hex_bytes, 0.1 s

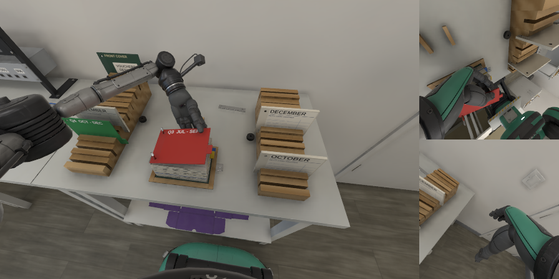R 447 207 202, -1 100 1, 13 -1 99, 96, tips 15 -12 123, 21 106 124, 4 106 125, -13 107 122, -28 104 102. L -30 351 291, 34 -7 -94, -27 -96 -3, 0, tips 15 -40 124, 24 -53 125, 6 -53 125, -10 -43 56, -22 -42 51. Base. Head 8 45. Camera 465, -2 80 60, 100 2 0

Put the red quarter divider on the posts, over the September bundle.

8008008008008008000008008008008008008008008008008008008008008008008077FD7FB800800800FFF7FB8218068017EC8078017F3806800800800800800800800800800800800
